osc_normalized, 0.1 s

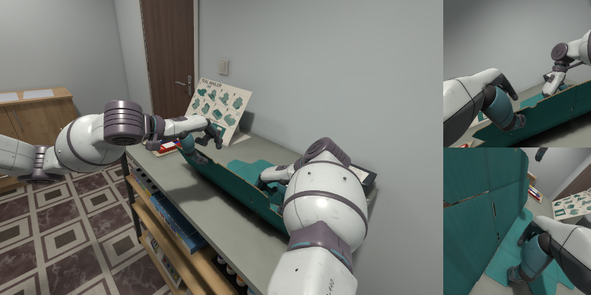R 831 -122 23, 0 0 -100, -8 100 0, 42, tips 21 16 153, 21 101 154, 8 54 93. L 692 27 199, 51 -15 -85, -86 -4 -51, 25, tips 22 -27 153, 22 -91 155, 8 -54 93. Base. Camera 347 -378 509, 61 63 -48, 74 -67 5

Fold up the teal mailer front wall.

[-0.021, 0.007, 0.075, 0.009, -0.010, 0.028, 0.22, 0.000, 0.000, 0.000, 0.000, 0.000, 0.000, 0.000, 0.000, 0.000, -0.079, -0.007, -0.060, 0.000, 0.000, 0.000, 0.58, 0.000, 0.000, 0.000, 0.000, 0.000, 0.000, 0.000, 0.000, 0.000, 0.000, 0.000, 0.000]
